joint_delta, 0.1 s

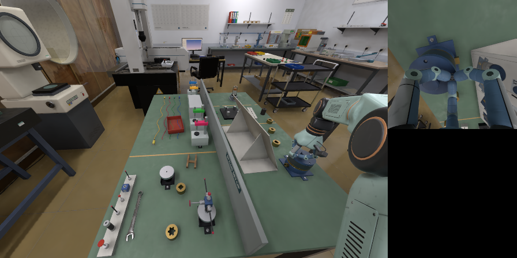R joints 33 24 79 7 67 -85, 456 -290 91, 0 0 -100, 65 76 0, 8, tips 0 -12 131, 10 6 131, -11 6 132. Torso joints 158. Base. Camera 68 207 571, 79 -3 -62, -3 -100 0

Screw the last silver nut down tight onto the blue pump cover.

R500501502500497589492t500502499i497498498m504498497 B500500500
